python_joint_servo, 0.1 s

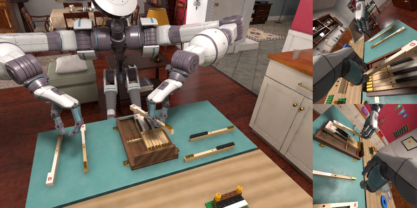R joints 142 60 -101 105 105 -46 -37, 785 -212 161, 33 -3 -94, 29 96 7, 20, tips 21 38 153, 29 78 155, 6 78 154. L joints 148 53 -111 109 100 -40 -12, 763 128 146, 20 0 -98, -44 89 -9, 7, tips 22 -45 154, 31 -71 156, 6 -72 154. Torso joints 288. Base. Camera 1414 -12 651, -83 16 -54, 18 98 1
right.servo_j([2.471, 1.043, -1.766, 1.840, 1.827, -0.809, -0.643])
right.gripper.move(0.020)
right.move_thumb(0.021, 0.038, 0.153)
right.move_index(0.029, 0.078, 0.155)
right.move_middle(0.006, 0.078, 0.154)
left.servo_j([2.590, 0.917, -1.942, 1.903, 1.745, -0.696, -0.215])
left.gripper.move(0.007)
left.move_thumb(0.022, -0.045, 0.154)
left.move_index(0.031, -0.071, 0.156)
left.move_middle(0.006, -0.072, 0.154)
torso.move(0.288)
base.move(0.000, 0.000, 0.000)

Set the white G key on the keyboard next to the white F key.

right.servo_j([2.484, 1.080, -1.778, 1.842, 1.801, -0.815, -0.633])
right.move_thumb(0.021, 0.037, 0.153)
left.servo_j([2.503, 0.814, -1.866, 1.802, 1.940, -0.775, -0.482])
left.gripper.move(0.000)
left.move_thumb(0.022, -0.063, 0.148)
left.move_index(0.030, -0.061, 0.153)
left.move_middle(0.007, -0.064, 0.151)
